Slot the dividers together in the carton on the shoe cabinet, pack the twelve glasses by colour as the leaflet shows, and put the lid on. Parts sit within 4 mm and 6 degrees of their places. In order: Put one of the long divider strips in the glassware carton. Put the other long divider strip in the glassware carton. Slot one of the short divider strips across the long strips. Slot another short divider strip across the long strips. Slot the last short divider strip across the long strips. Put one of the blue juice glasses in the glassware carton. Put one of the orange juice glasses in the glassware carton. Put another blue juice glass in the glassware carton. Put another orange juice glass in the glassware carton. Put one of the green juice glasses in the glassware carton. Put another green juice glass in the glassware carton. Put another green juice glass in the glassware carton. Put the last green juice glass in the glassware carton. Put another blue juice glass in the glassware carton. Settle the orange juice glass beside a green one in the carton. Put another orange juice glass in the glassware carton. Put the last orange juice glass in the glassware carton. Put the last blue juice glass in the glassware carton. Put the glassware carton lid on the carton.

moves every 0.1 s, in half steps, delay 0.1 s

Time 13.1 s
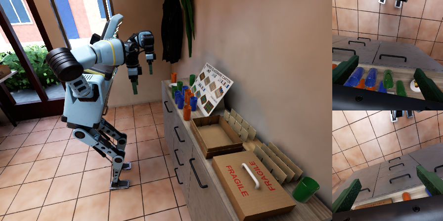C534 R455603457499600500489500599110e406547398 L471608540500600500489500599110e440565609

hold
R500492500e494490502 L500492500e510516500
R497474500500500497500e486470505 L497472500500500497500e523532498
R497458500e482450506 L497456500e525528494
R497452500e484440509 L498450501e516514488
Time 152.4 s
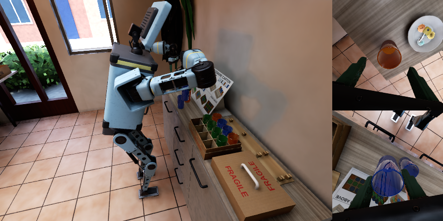C534 R532625489500600500418500557054e540570408 L517643638500600500443500418082e440589640

R528502391
R528502391
R530502390e443524400
R530502390e437522410
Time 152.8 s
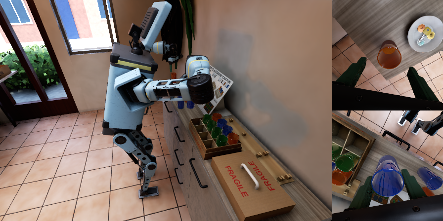C534 R539625465500600500418500557054e529576385 L517643638500600500443500418082e440589640

R530502390e433522418
R528504391
R527502400
R522502413
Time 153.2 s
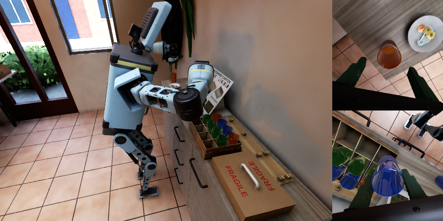C534 R545626442500600500418500557054e515582369 L517643638500600500443500418082e440589640

R516502438
R511500462
R505500484
hold
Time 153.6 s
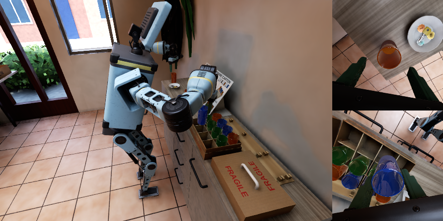C534 R548626430500600500418500557054e509585364 L517643638500600500443500418082e440589640

hold
R494508499
R489520496500498500500
R492538496500496500500
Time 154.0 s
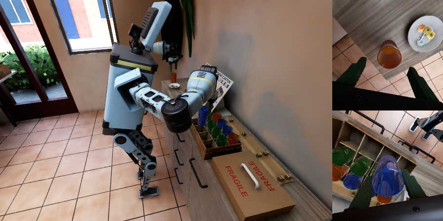C534 R548627430500600500418500557054e508585363 L517643638500600500443500418082e440589640

R496552498
R500558500
R500558500
R499564498e496510498
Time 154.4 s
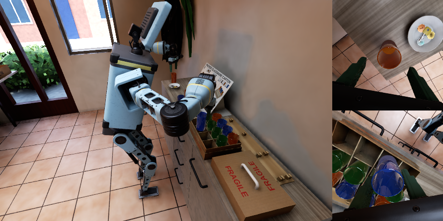C534 R547639429500600500417500555054e507589363 L517643638500600500443500418082e440589640

R499566498
R500554500
R500540500
R500520500
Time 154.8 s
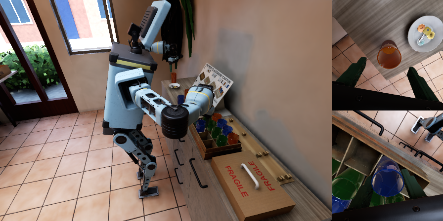C534 R547652429500600500417500555054e507591363 L517643638500600500443500418082e440589640

R498512501
hold
R499504498498500501516
hold
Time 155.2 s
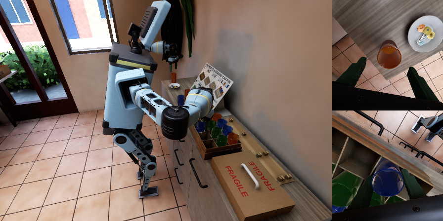C534 R547653429500600500417500555055e507592363 L517643638500600500443500418082e440589640

R500502500500500500500
hold
R500498500
hold
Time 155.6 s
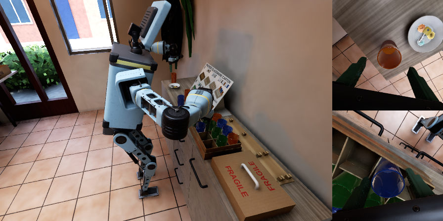C534 R547654429500600500417500555070e507592363 L517643638500600500443500418082e440589640

hold
hold
R500488500
R501474502
R506454505
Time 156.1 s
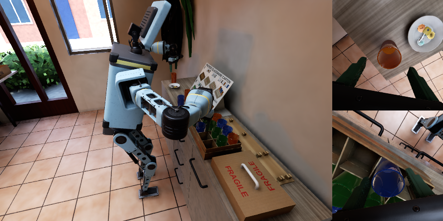C534 R547652429500600500417500555070e507591363 L517643638500600500443500418082e440589640

R514442512
R540454530e540478527
R563476548e563476548
R579488558
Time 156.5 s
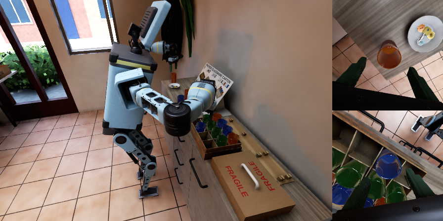C534 R553642434500600500417500555070e515587369 L517643638500600500443500418082e440589640

R585490564
R579496558
R570496550
R548498534e534494542
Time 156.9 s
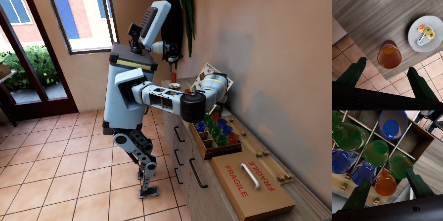C534 R570640447499600500417500555070e529585383 L517643638500600500443500418082e440589640

R528498521e519492526
R514498509
hold
hold
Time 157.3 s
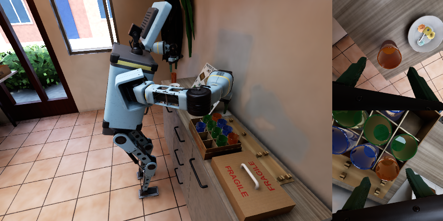C534 R576640451500600500417500555070e532584387 L517643638500600500443500418082e440589640

hold
R500508500
R499518498
R499530498
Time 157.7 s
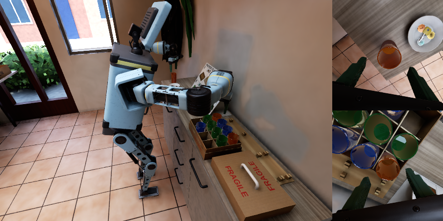C534 R575641451500600500417500555070e532585387 L517643638500600500443500418082e440589640

R499538498
R499544498
R499542498
R498534501
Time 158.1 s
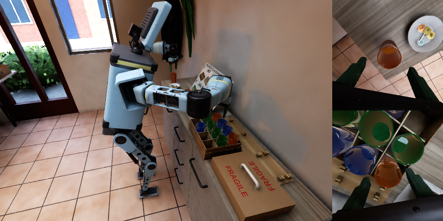C534 R575649451500600500417500555070e532589386 L517643638500600500443500418082e440589640

R500522500
R500510500
hold
R500500500
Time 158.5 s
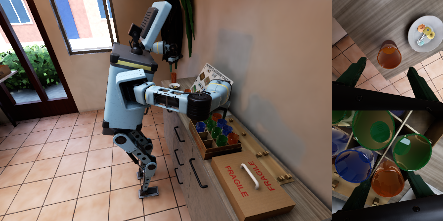C534 R575653451500600500417500555070e532590386 L517643638500600500443500418082e440589640

R500500500500500500480
hold
hold
hold
R500500500500500500492
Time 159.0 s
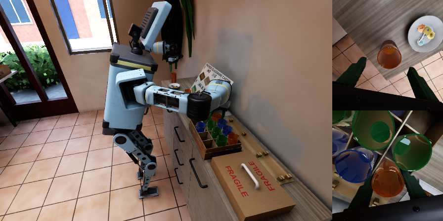C534 R575653451500600500417500555055e532590386 L517643638500600500443500418082e440589640

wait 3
R501498502
R501492502
R500492503
R501498504
R501506504
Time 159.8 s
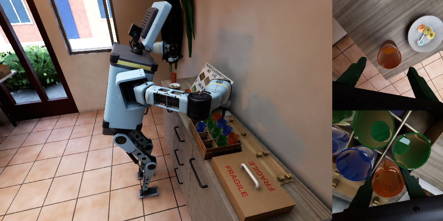C534 R575653451500600500417500555055e532590387 L517643638500600500443500418082e440589640

R501508502
R500506500
R500504500
R500504500500500500515
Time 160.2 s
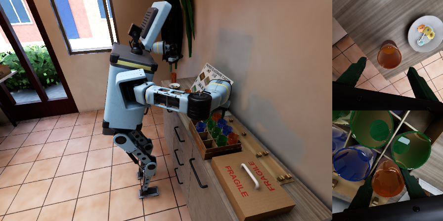C534 R575654452500600500417500555055e533590387 L517643638500600500443500418082e440589640

hold
hold
hold
hold
hold
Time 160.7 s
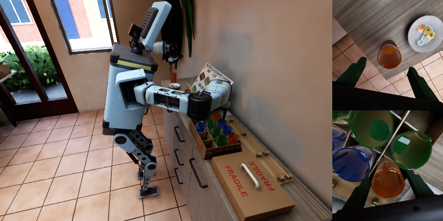C534 R575654452500600500417500555070e533591387 L517643638500600500443500418082e440589640

R500488500e499488498
R500474500
R498456507
R493448518500500500512
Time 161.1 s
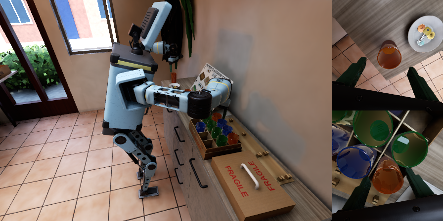C534 R575649452500600500417500555070e533588387 L517643638500600500443500418082e440589640

R482460546
R472480573
R467494592500500500500e529488556
R463498600e532486566
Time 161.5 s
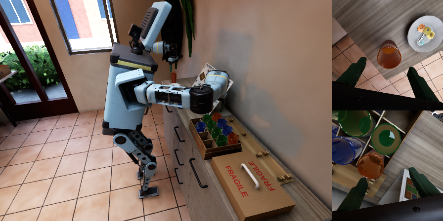C534 R570643466500600500417500555082e537585395 L517643638500600500443500418082e440589640

R461496602e531490572
R460500600e529496576
R461494604e526492581
R460496603e522494586
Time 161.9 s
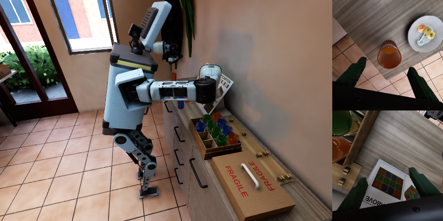C534 R561642488500600500417500556082e543583412 L517643638500600500443500418082e440589640

R461498602e517498590
R461496602e511496592
R461498602e506498595
R460498603e500498597
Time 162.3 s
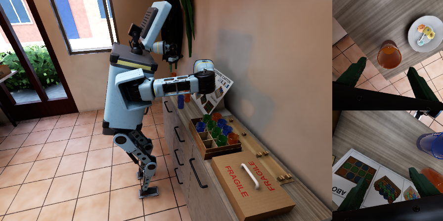C534 R552642510500600499417500556082e546582433 L517643638500600500443500418082e440589640

R461498602e495498596
R463496600e488498594
R466498591
R469496578502500499500
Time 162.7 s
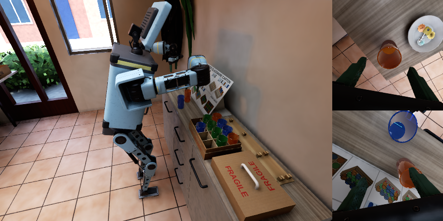C534 R544641531500600499417500556082e544582454 L517643638500600500443500418082e440589640

R478500554
R488498534
R495498516
hold
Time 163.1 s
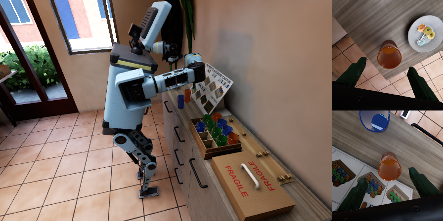C534 R540641539500600500417500556082e541583462 L517643638500600500443500418082e440589640

hold
R500512500
R498526501
R498546501
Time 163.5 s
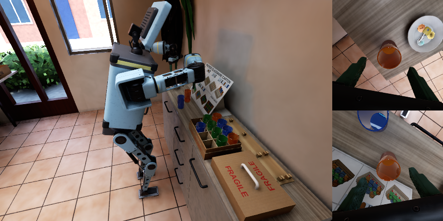C534 R540644540500600500417500556082e541584462 L517643638500600500443500418082e440589640

R498558501e501524504
R500550500
R500532500500500500468
R500516500
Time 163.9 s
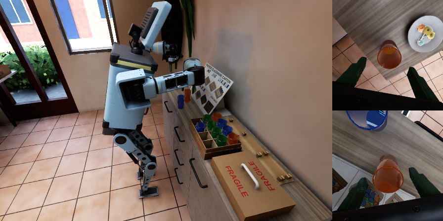C534 R540654540500600500417500556079e542589463 L517643638500600500443500418082e440589640

R500508500
hold
R500500500
R500490500
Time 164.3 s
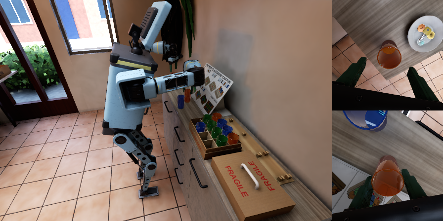C534 R540654540500600500417500556055e542589463 L517643638500600500443500418082e440589640

R500476500500500500493
R500448497
R501424492500500500504
R502410479e502448476
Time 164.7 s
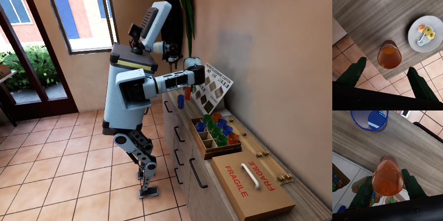C534 R540644539500600500417500556055e542584461 L517643638500600500443500418082e440589640

R502408463e504446462
R505416444e507454440
R508430424e510462423
R509452408501500502500e510474410
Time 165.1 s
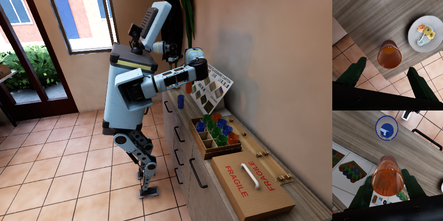C534 R541626527501600500417501555055e543574449 L517643638500600500443500418082e440589640

R507472400
R509486396
R510498393
R508502391
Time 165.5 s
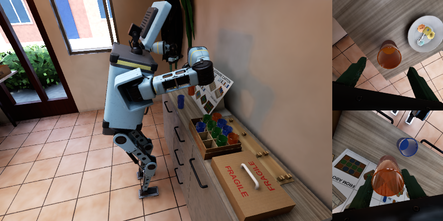C534 R543623505501600501417500555055e544573427 L517643638500600500443500418082e440589640

R508502391e484504395
R508502394e476504398
R507502392e469508398
R508502394
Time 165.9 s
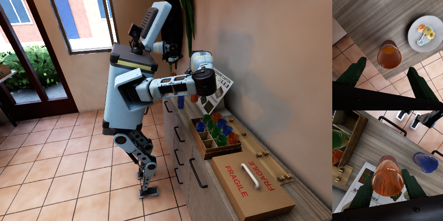C534 R545623482501600501417500555055e539575404 L517643638500600500443500418082e440589640

R510504393
R510502393
R510502393
R508502391
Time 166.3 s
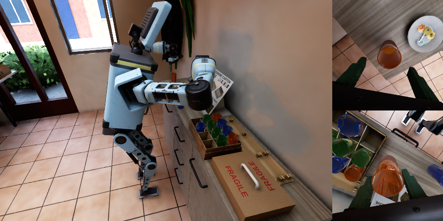C534 R548624458500600501417500555055e529580383 L517643638500600500443500418082e440589640

R508502391e434514425
R510502393
R509500396
R508502394
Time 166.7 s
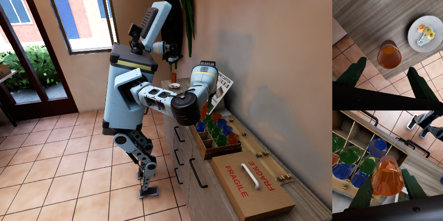C534 R550624435500600501417500555055e513584368 L517643638500600500443500418082e440589640

R510502393
R510500393
R508502394
R508502404
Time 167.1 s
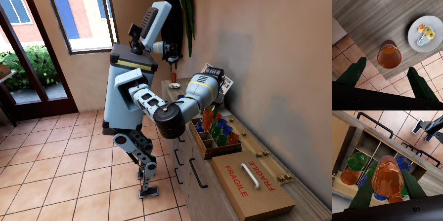C534 R552624412500600501417499555055e499589358 L517643638500600500443500418082e440589640

R506500418
R505500444
R504500465
R502500483
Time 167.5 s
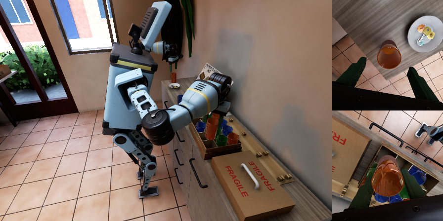C534 R553625399500600501417499555055e492590355 L517643638500600500443500418082e440589640

hold
hold
R500512503 L500510497
R497526502499500498500 L502524493
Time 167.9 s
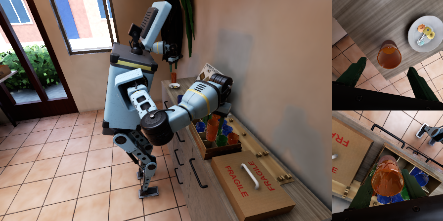C534 R553626398500600501417500556055e492591355 L517644638500600500443500418082e440589640

R497544500 L502544493
R500556500 L500556497
R500560500 L499550498
R497560500 L500534500499500498468
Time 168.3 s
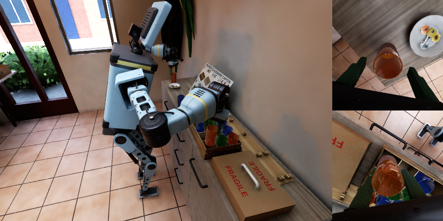C534 R553637398500600500417500556055e489592354 L517654637500600500443500418082e441592640

R497564500 L500518500
R499568498 L500508500
R500556500
R500538500 L500498500
